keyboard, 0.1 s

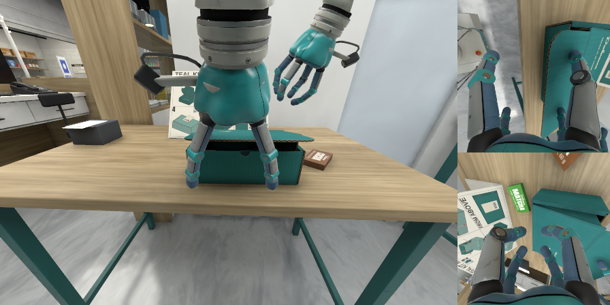R 143 23 403, -29 89 35, -69 5 -72, 37, tips 0 -25 123, 25 0 123, 0 25 123, -25 0 123. L 5 95 213, 1 92 38, -69 -27 67, 126, tips 0 73 123, 73 0 123, 0 -73 123, -73 0 123. Base. Head -4 24. Camera 212, 0 41 91, 100 0 0

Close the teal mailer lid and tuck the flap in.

R> a14 f6 w18 x1 L> f8 s1 thumb 0 -1 0
